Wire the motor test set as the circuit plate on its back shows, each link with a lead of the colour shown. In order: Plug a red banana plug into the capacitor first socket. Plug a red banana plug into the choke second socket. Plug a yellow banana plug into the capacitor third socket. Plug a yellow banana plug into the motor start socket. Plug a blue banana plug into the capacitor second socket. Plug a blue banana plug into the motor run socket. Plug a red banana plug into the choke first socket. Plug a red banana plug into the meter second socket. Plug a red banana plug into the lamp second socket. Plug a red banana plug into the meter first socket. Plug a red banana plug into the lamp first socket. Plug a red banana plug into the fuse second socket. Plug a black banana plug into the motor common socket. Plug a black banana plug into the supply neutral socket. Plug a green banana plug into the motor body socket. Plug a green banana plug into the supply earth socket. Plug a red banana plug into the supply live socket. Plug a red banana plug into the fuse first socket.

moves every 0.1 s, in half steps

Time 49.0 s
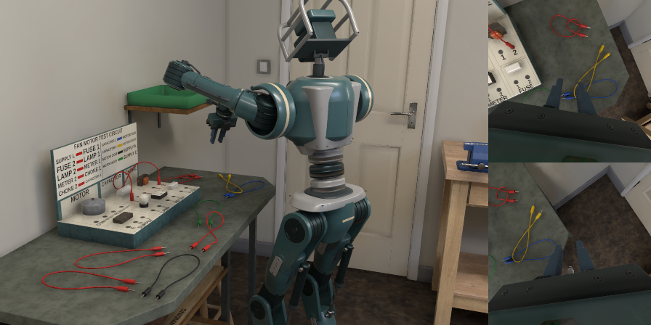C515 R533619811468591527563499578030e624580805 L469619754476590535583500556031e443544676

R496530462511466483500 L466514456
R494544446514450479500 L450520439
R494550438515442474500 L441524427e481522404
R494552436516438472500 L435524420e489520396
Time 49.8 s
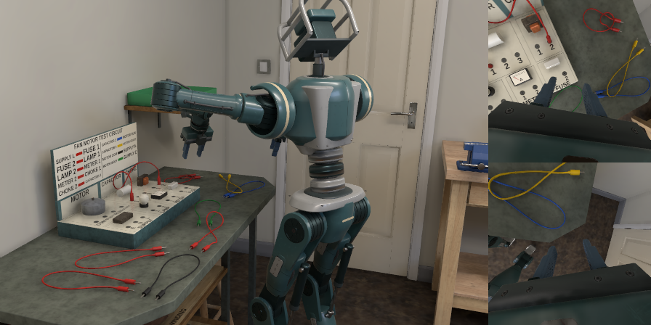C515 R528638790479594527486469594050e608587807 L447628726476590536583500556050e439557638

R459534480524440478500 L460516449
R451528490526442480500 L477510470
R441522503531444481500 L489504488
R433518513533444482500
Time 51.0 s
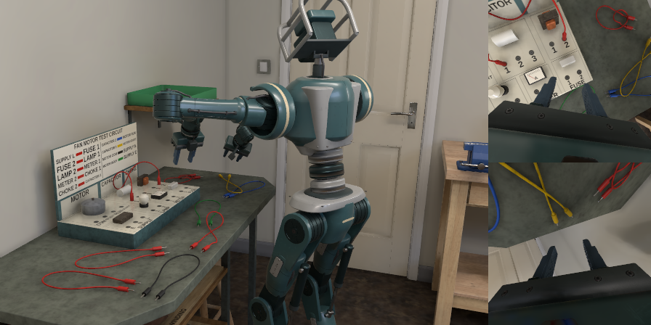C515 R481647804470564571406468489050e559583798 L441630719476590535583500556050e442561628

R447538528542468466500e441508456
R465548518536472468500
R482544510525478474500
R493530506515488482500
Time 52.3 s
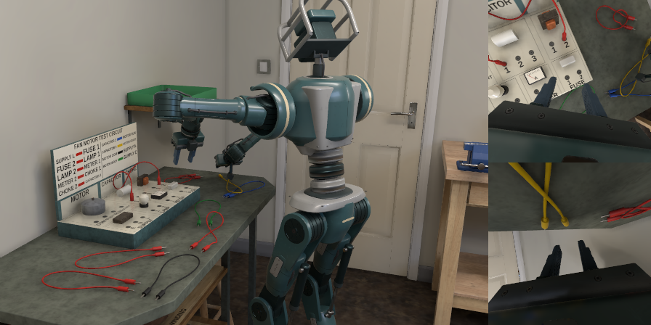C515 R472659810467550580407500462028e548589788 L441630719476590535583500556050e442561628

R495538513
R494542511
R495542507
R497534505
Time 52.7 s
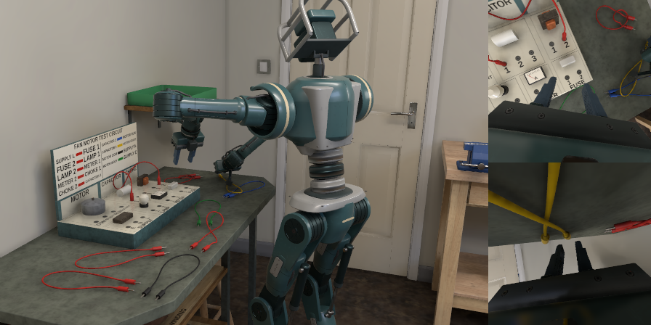C515 R471667812468550580407500462022e547595784 L441630719476590535583500556050e442561628

R498526502
R500516500
R500508500
hold
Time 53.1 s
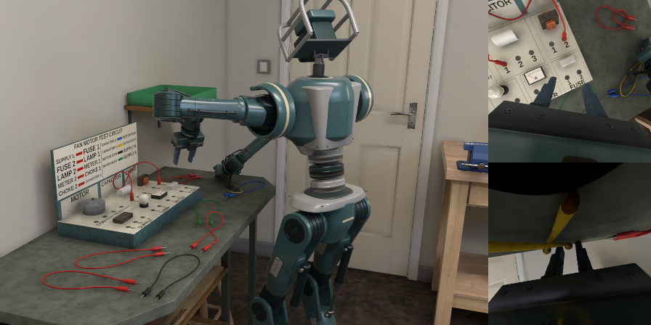C515 R471671812467550580407500462022e547598782 L441630719476590535583500556050e442561628

hold
R500502500500500500478 L500500500500500500540
hold
hold
hold
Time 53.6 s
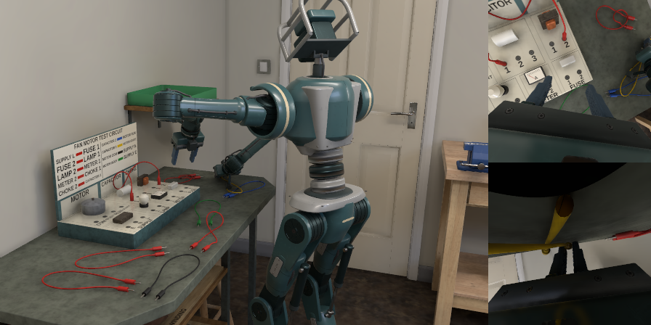C515 R471671812467550580407500462012e547598782 L441630718476590535583500556070e442561627

hold
hold
hold
hold
R502500502 L500500502
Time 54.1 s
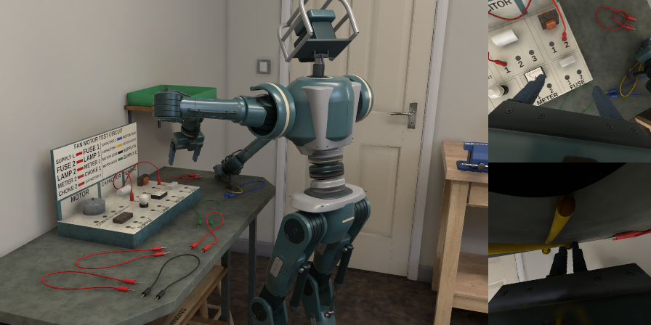C515 R471671812467550580407500462011e547598782 L441630718476590535583500556090e442561627

R502492502498502500500 L504502507
R502478502495504505500 L509502512500502500500
R502454500490508510500e510462526 L511504514500504500500
R503434497485510516500e516450537 L512504516502504500500
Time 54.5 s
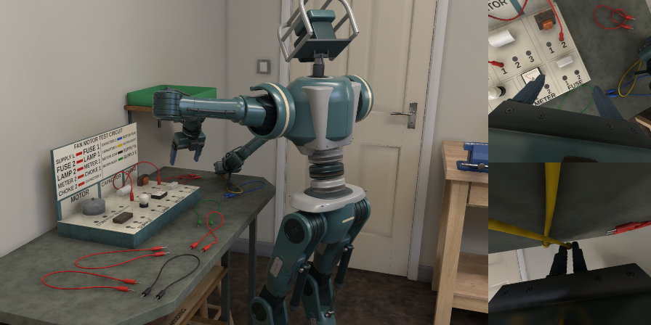C515 R471667812468551579406495465011e548594785 L442631721477590536584500555090e441561630

R507418496478514519500e526442545 L518506525502504500500
R511412494470518523500e537442549 L526508535502506502500
R516406490465520526500e546442549 L532508542502508502500
R520400487459524528500 L534510542504508501500
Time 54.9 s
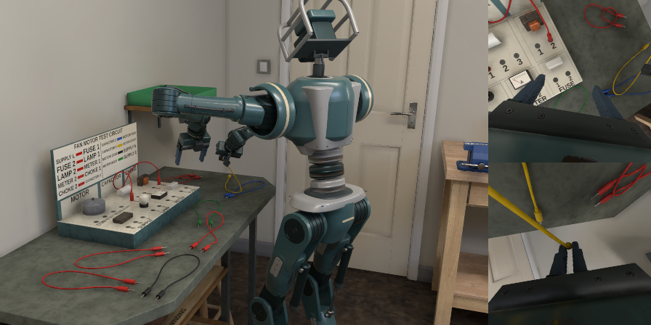C515 R474648810467561572406474479011e555582795 L447633727478590538586500551090e439559638

R524398487457528526500 L534510544504508501500
R524402487457530526500 L534512544504508501500
R522406487459532528500 L533510546504508501500
R522408487459536528500 L535510546504508501500
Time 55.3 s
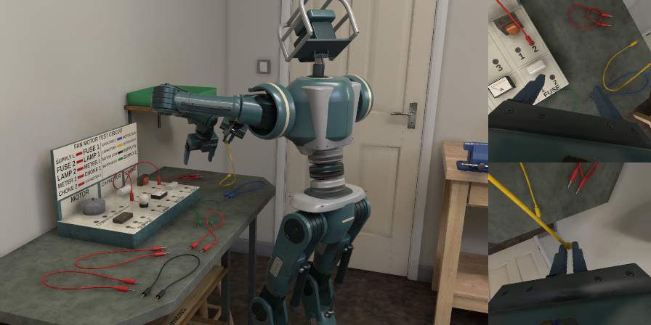C515 R479627808467575558412454510011e566574802 L454635736479588542589499546090e437560649

R522414487461540527500 L537512545502508502500
R520418487463544527500e523476511 L535510546504510501500
R518424488467548526500e516478507 L535510546504510501500
R516428488469550527500e513480505 L534510544504508501500
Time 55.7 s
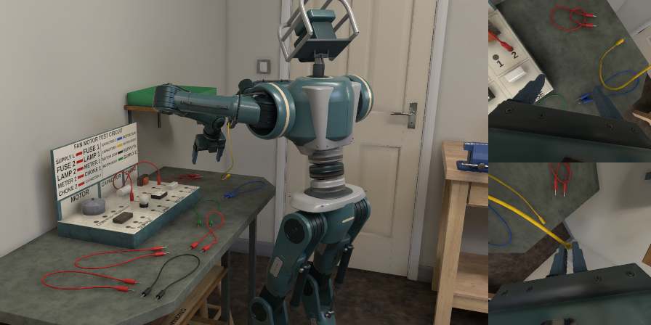C515 R483609805468582547432446549011e571569805 L462637746481587545591499540090e437561661

R516432488469552527500 L534512544504508501500
R516434490471554527500 L535512546504508501500
R516436490471554525500 L535512546504508501500e510508553
R514434491471556525500 L535510546504508501500e512502555
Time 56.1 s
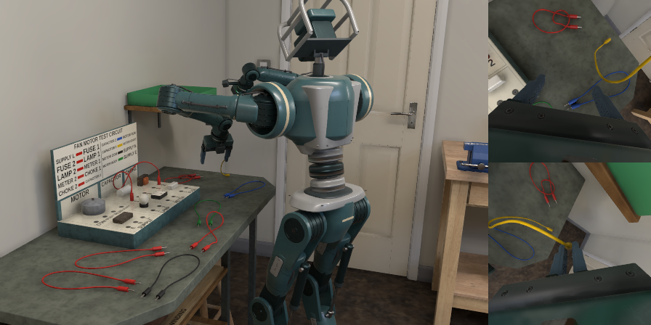C515 R487595803468585541468450580011e573566805 L469640755483586549594498535090e438563672

R516436490471556525500 L534510544505508503500e514508552
R514436491472554523500 L534510544505508503500
R514436491474552520500 L534512544502508502500
R512436491478546519500e495470495 L535510546504508501500
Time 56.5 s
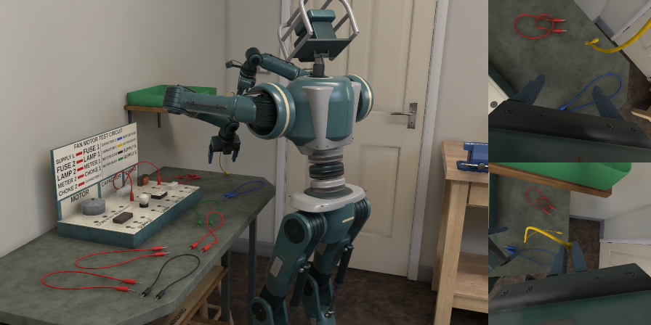C515 R490581801468588536510466593011e572562805 L476642765485584552595499530090e441565683

R509440494483534514500e501462496 L534508544504508501500
R505440497488522509500e503452493 L531508540505508503500
R503442497493512504500e506442490 L531510540505508503500
R502444498e506444489 L529510539504506501500
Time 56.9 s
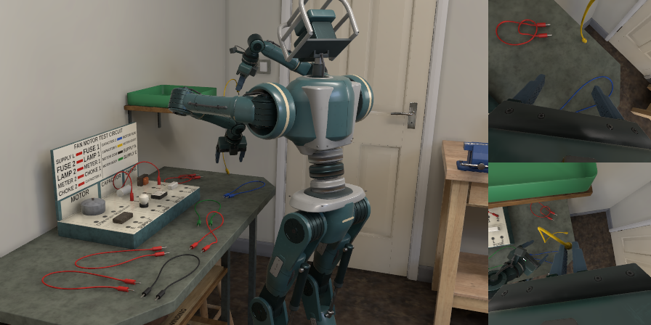C515 R491569800468589533530476593011e573553804 L483644774486582556597500524090e445568692

R500448500e499456488 L523506530502504502500
R498454500 L515504519
R498466500500500502500 L509502514502502502500
R500478500e501480494 L509502512502504500500
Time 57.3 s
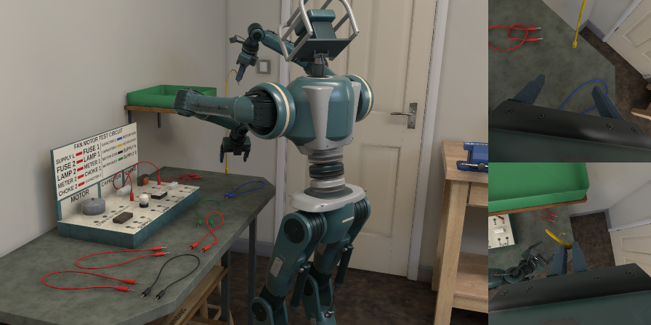C515 R491559800468589533530477593011e572545801 L487645779487581557598500522090e448570697

R500490502e505484497
R500496502
R500500500
hold
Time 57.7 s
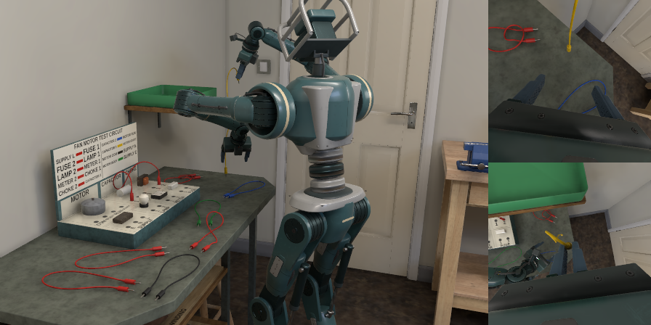C515 R491558800468589533530477592011e573543801 L488645779488581557598500521090e448570697

hold
hold
hold
hold
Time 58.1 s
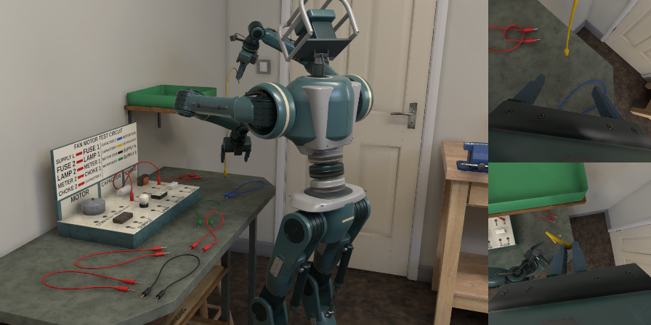C515 R491558800468589533530477592011e573543801 L488645779488581557598500521090e448570697

hold
hold
hold
hold
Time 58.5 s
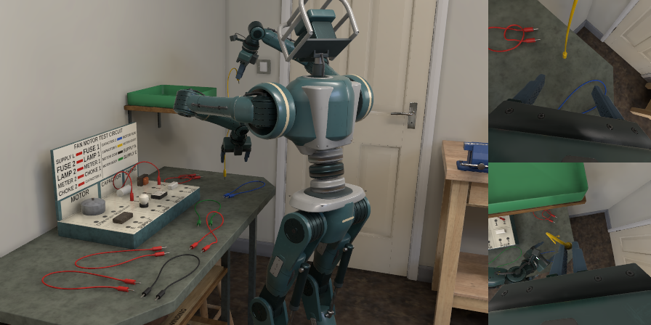C515 R491558800468589533530477592011e573544801 L488645779488581557598500521090e448570697

hold
hold
hold
hold
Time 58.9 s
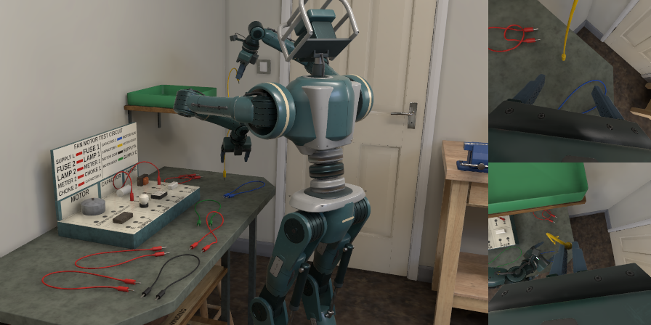C515 R491558800468589533530477592011e573544801 L488645779488581557598500521090e448570697

hold
hold
hold
hold
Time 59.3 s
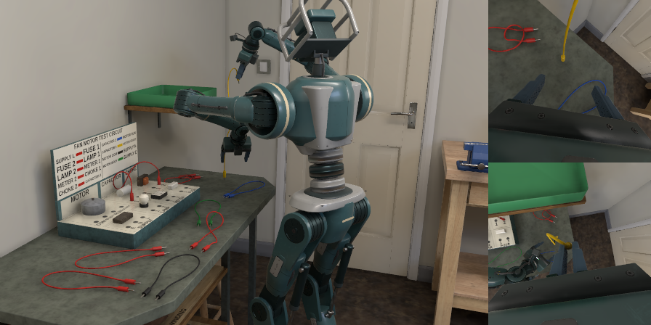C515 R491558800468589533530477592011e573544801 L488645779488581557598500521090e448570697

hold
hold
hold
L500502502500498500460
L497508505500496500500
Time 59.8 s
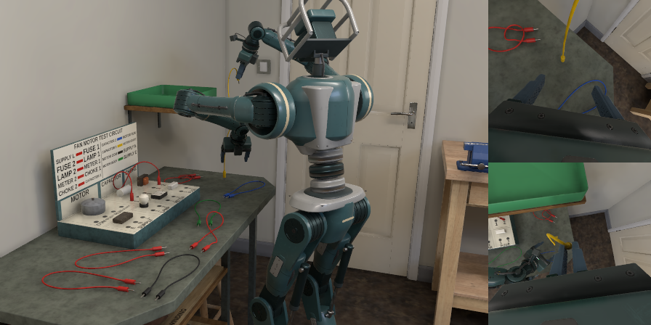C515 R491558800468589533530477592011e573544801 L488645780488581557598500521090e448570697

L494518511502494502500
L488538521504486501500
L484554530506480499500
L481562535508478498500e524554523
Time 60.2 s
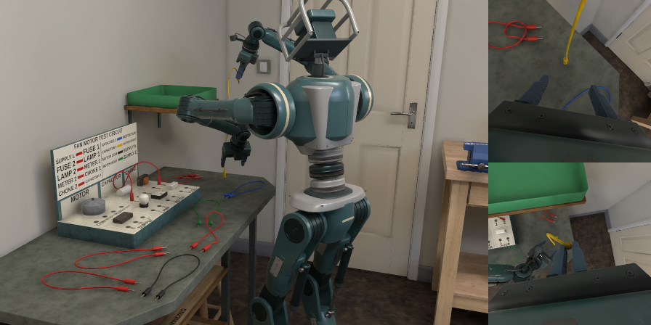C515 R491558800468589533530477592011e573544801 L486653784482580558595499530074e451577700

L479562535508478500500e528552526
L479556535508480500500e530548526
L481546535506484499478
L483530533504490499500
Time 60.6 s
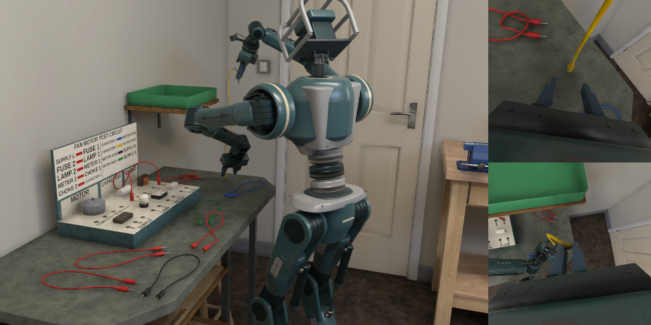C515 R491558800468589533530477592011e573544801 L482663790475577559591497542046e456587705

L484518530502494500500
L486508528
L487504523
L491502516
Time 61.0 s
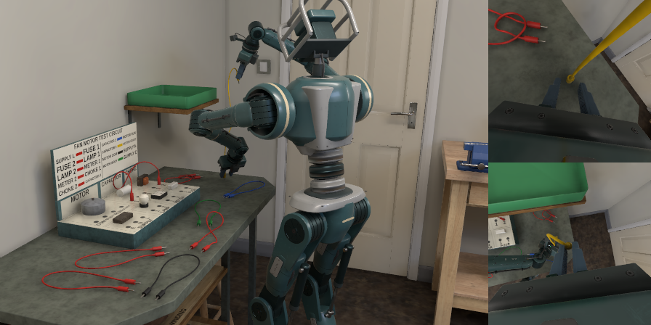C515 R491558800468589533530477592011e573544801 L478667797473576559589497546034e460590708

L496502511
L497502505
hold
hold
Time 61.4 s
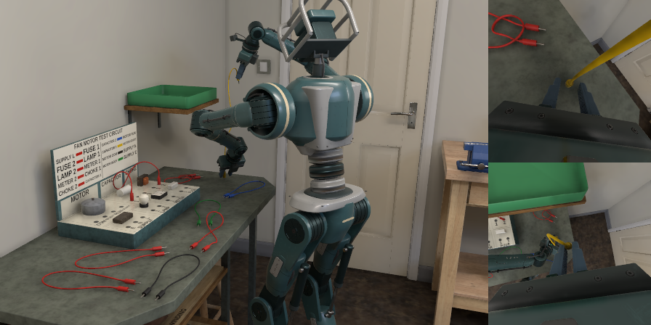C515 R491558800468589533530477592011e573544801 L478668799473576559589497546034e460590708

hold
hold
L500500498500500500466
hold
hold
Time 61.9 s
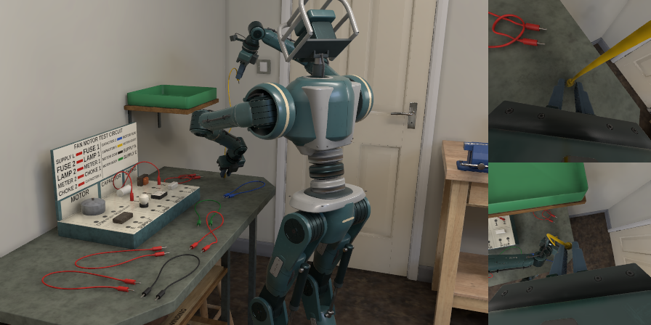C515 R491558800468589533530477592011e573544801 L478668798473576559589496546016e460590708

hold
hold
hold
R502498502 L498498498
R510494506500502500500 L497490495
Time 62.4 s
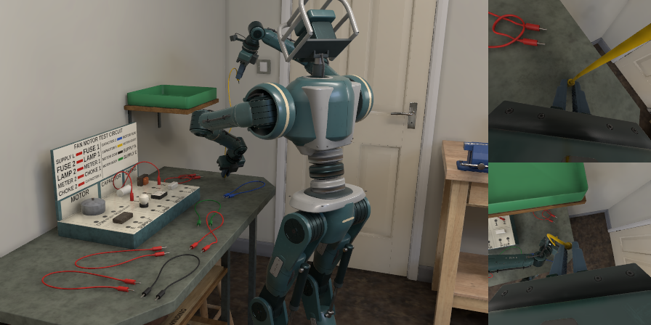C515 R492558800468589533530477592011e573544801 L477667798473576559589497546011e460590708

R521486512 L495478489500498500500
R544482525498506502500e549484510 L490458475e474468483
R567484536495510505500e575486516 L486442462498498500500e463454473
R581496543493512508500 L479434451e456448460
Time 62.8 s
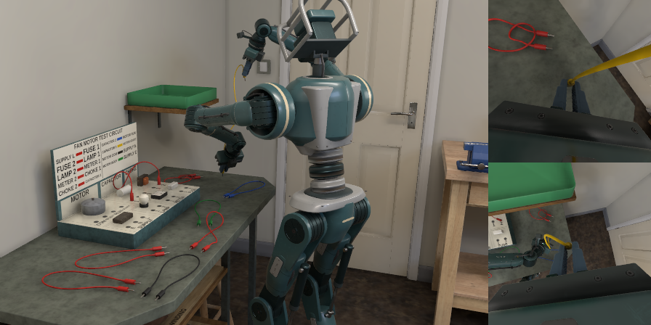C515 R500555805468589533534478591011e583541803 L475659793472576558588497547011e455584704

R585516543495512507500 L478434446496496499500e457450454
R580540538495514507500 L473438441e461450451
R572558531493514508500 L472440437496496499500
R560574522492514508500 L471440435496496499500
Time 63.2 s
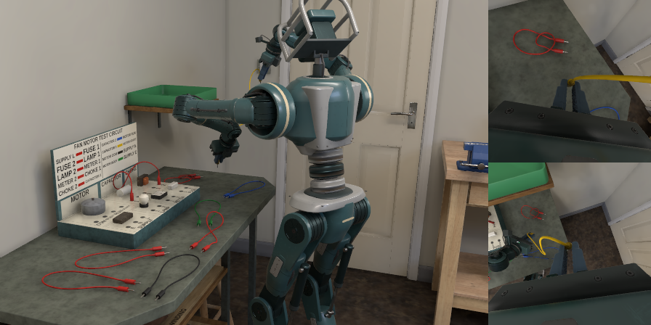C515 R517562812465588533544484588011e601549807 L470646781471578556587497549011e446573694

R550586512493516508500 L471442435496496499500
R537596500493514506500 L471444433496496501500
R525600492493514506500 L470446431496496501500
R511602483493512506500 L468448429496496499500e479460425
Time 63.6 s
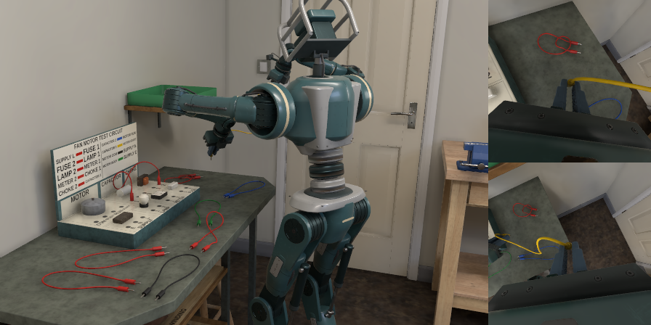C515 R525582813464588532554491584011e614560808 L464634767470579553586499551011e440565679

R499602476495510507500 L468452429496494499500e483462422
R491604469495510505500 L467456425e488468417
R489604468495510505500 L467460425496496499500
R487598468497508505500 L468462427496496499500
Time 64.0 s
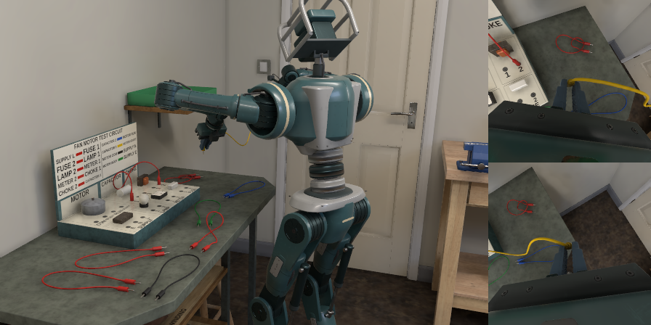C515 R524603808463587532561497580011e616568808 L457624751469581550584499554011e437559662

R487592470497508505500 L471466433496496499500
R491568477497506503500 L479476449498496500500
R495542485498504502500 L485486469
R497518495 L493494487498498500500
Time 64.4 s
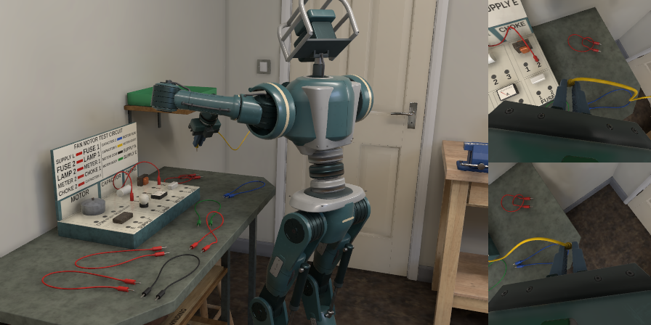C515 R522618803462587532564500577011e614575808 L452619740468581548583500556011e437558648

hold
hold
R500500500
hold
hold
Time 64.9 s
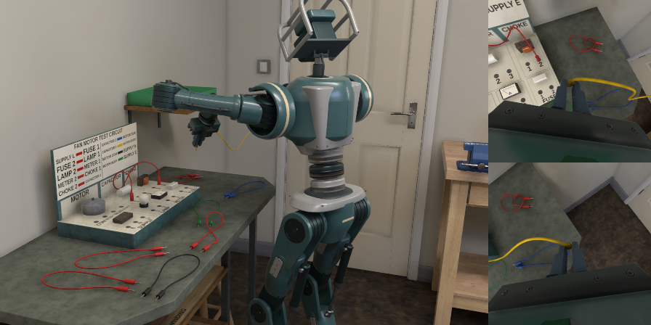C515 R522619802462587532564500577011e614575808 L452618740468582547583500556011e437557648

L500500500 B500503506
B500509515
B500516526
B499521536
